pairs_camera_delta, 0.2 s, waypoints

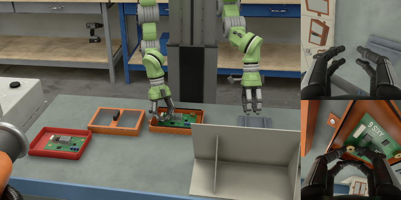R 58 79 1593, 18 96 20, 91 -24 33, 16, tips 18 -16 147, 18 16 146, -18 3 141, -18 -8 143. L 392 39 1440, 5 99 14, 3 -14 99, 27, tips 18 21 146, 18 -21 147, -18 -21 147, -18 21 146. Base. Camera 917, -5 -86 -50

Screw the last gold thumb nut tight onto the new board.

R: position x=-7 y=+1 z=-1 rotation rx=+0.6 ry=+23.2 rz=+13.4 grip=-15 thumb thumb_x=+0 thumb_y=+16 thumb_z=-7 index index_x=+0 index_y=-19 index_z=-8 middle middle_x=+0 middle_y=-4 middle_z=-2 ring ring_x=+0 ring_y=+9 ring_z=-4 | L: position x=+0 y=+0 z=+0 grip=-1 thumb thumb_x=+0 thumb_y=-1 thumb_z=+0 index index_x=+0 index_y=+0 index_z=-1 middle middle_x=+0 middle_y=+0 middle_z=+0 ring ring_x=+0 ring_y=+0 ring_z=+0 | base forward=+0 left=+0 turn_left=+0.0
